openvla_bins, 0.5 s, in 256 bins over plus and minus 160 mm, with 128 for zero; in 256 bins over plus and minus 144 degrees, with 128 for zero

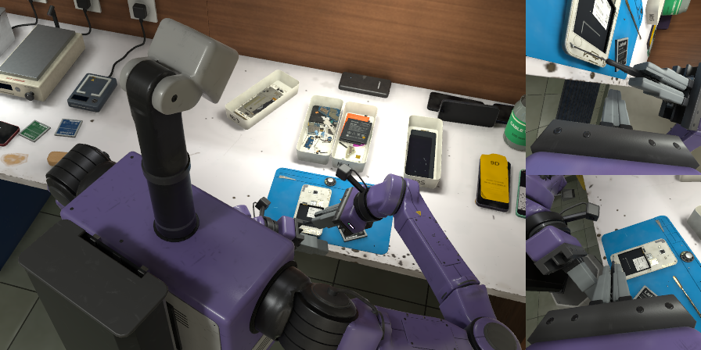R 126 97 1375, -65 26 71, 39 -69 61, 7. L 127 157 1372, 88 26 40, 47 -54 -69, 0. Base. Camera 1165, 0 -66 -75

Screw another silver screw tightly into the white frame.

130 126 125 128 128 128 0 128 128 128 128 128 128 0 128 128 128
